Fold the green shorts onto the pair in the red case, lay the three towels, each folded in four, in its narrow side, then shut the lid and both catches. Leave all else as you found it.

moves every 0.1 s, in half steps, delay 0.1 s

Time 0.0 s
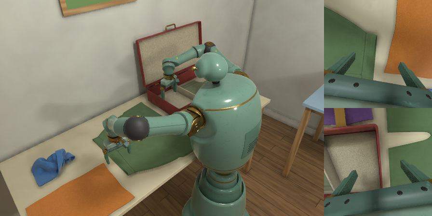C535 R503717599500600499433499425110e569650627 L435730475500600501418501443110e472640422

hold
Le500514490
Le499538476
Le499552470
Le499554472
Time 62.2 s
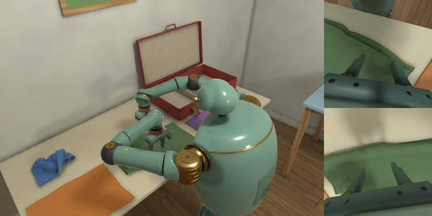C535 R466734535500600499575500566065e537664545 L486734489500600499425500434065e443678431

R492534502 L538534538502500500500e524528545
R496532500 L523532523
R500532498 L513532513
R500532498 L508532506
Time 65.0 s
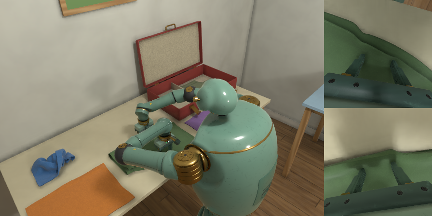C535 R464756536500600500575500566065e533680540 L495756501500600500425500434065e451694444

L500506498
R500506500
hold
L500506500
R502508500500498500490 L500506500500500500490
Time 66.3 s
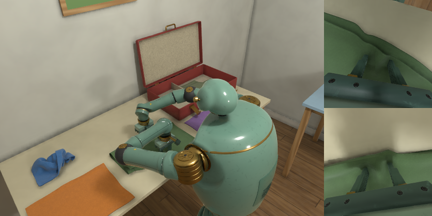C535 R464757536500600500575500566052e533680540 L495756501500600500425500434050e451694444

L498506498
hold
hold
R502508500500500498490 L500506500498500502494
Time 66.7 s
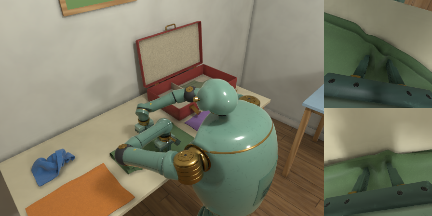C535 R464757536499600500575501566045e533680540 L495756501500600501425501434043e451694443

R502508500500500498490
R500506500500500500495 L500504498500500500492
hold
R502508500 L500506498
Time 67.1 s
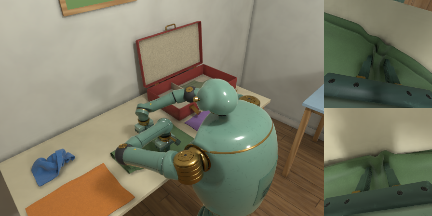C535 R464757536499600500575501566032e533680540 L495756501500600501425500434030e451694444

hold
R502506500500500498490 L500506500498500500493
R502506500500500498490
R500508500500500500494 L498506498500500500492
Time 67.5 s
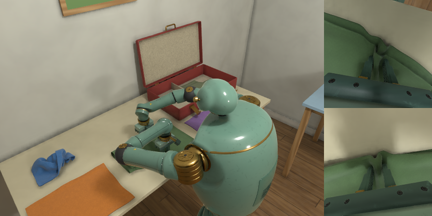C535 R464756535500600500575500566023e533680540 L495756501500600500425500434024e451694444

hold
R502508500500500500490 L500506500498500500492
R502508502500500498490
R502508502 L500506498500500500493
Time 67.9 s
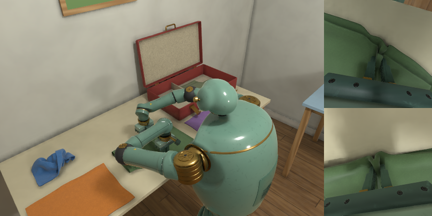C535 R464756535499600500575500566013e533680540 L495756501500600500425500434014e451694444

L498506498
hold
R502506500500500500490
L500506498
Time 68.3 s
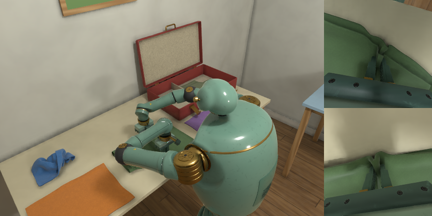C535 R464756535500600500575500566012e533680540 L495756501500600501425500434011e451694444

R500508502500500500496
R500508502500500498495
R502506500500500498494
hold
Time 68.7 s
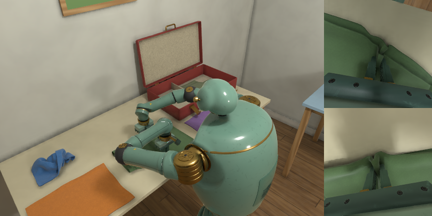C535 R464756535500600500575500566011e533680540 L495756501499600501425500434011e451694444

R500508502
L500506498
R502506502500500500500
hold
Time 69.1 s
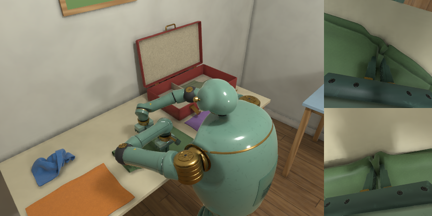C535 R464756535500600500575500566011e533680540 L495755501499600501425500434011e451694444

hold
R500494500 L500492498
R500482500 L500480500
R502470502 L498470500
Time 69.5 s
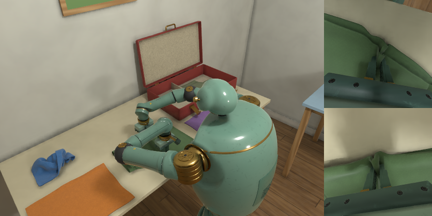C535 R464755535500600500575500566010e533679540 L495754501500600500425500434010e451693444

R502460500 L500462500
R500456498 L500456500
R500452500 L500452500498500500500
R500448500 L500450500
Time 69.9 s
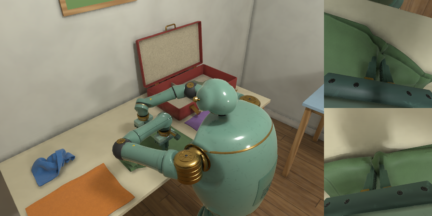C535 R464747536500600500575500566010e534674542 L494745501500600500425500434010e450687444

R502446500 L500446500
R500442500 L500442502
R500440498 L500440502e498462500
R500440498 L500440500
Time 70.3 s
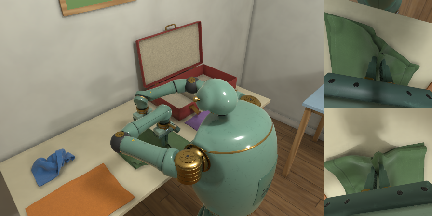C535 R464734536500600500575500566008e535666543 L494733501500600500425500434010e449677445

R500438500 L500440500
R500436500 L500438500
R502438498 L500438500
R502440498 L498438502
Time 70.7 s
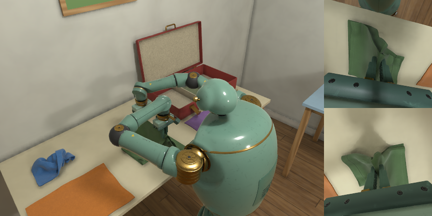C535 R464720536500600500575500566008e536659542 L494720501500600500425500434010e449668445

R500440500 L498438502
R500442500 L500442500e506466498
R500444500 L500446500
R500448500500502500500 L500450500
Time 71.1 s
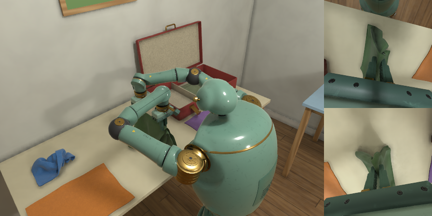C535 R464707536500600500575500566008e536652539 L494706501500600500425500434010e451658444

R502450498 L500452500
R502454498500500498500 L502454500498500498500
R500460500 L502458500
R500464500 L500464500500500500500
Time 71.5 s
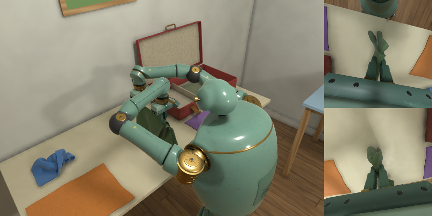C535 R464697536500600500575500566008e536647536 L494696502501600499425500434010e453650443

R500470498 L500472500
R502482500 L500484500
R502494500
L500498500
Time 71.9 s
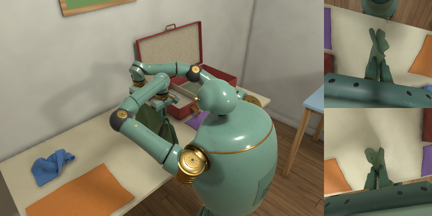C535 R464692536501600500575499566008e536644533 L494691502501600499425500434010e454646442

hold
hold
hold
hold
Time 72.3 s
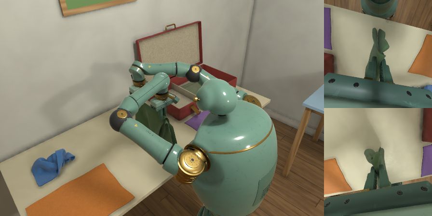C535 R464692536501600500575499566008e536644534 L494691502501600499425500434010e454646442

hold
hold
hold
hold
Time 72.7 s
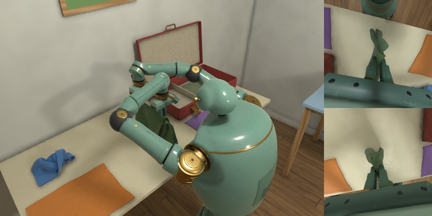C535 R464692536501600500575499566008e536644534 L494691502501600499425500434010e454646442

hold
hold
hold
hold
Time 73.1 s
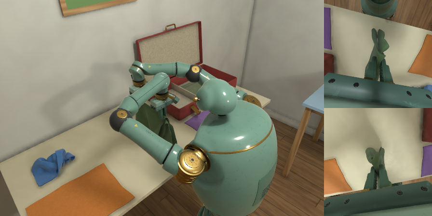C535 R464692536501600500575499566008e536644534 L494691502501600499425500434010e454646442

hold
hold
hold
hold
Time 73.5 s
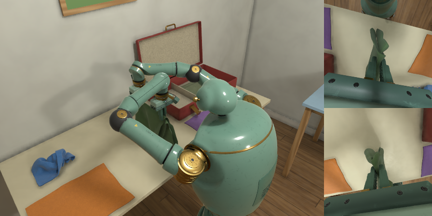C535 R464692536501600500575499566008e536644534 L494691502501600499425500434010e454646442

hold
hold
hold
hold
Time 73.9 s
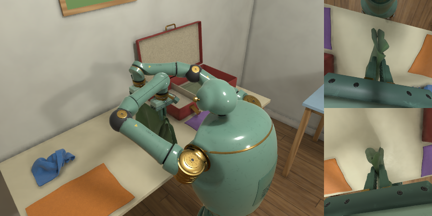C535 R464692536501600500575499566008e536644534 L494691502501600499425500434010e454646442

hold
hold
hold
hold
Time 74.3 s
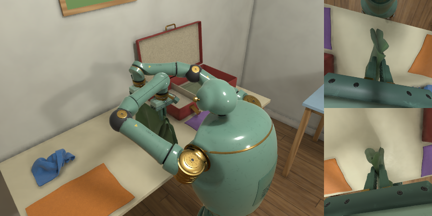C535 R464692536501600500575499566008e536644534 L494691502501600499425500434010e454646442

hold
hold
hold
hold
